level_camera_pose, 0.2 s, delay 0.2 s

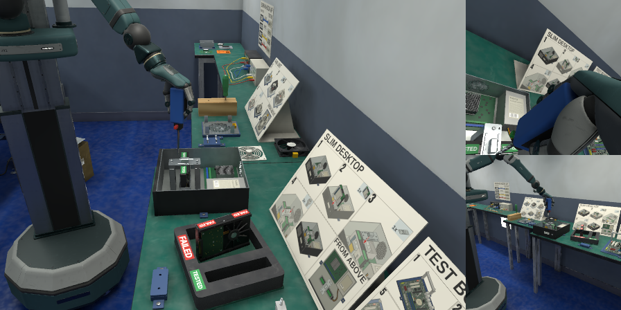R -146 383 1000, 6 100 -6, 89 -8 -44, 34, tips 4 18 123, 25 64 125, 5 70 126. Base. Camera 661, 1 47 88, 100 -2 0
R464596500506600494589492456034t500500500i500500500m500500500 B500500500

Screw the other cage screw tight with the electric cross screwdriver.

R456596498507600497586492450020t507540487i495476489m500482493
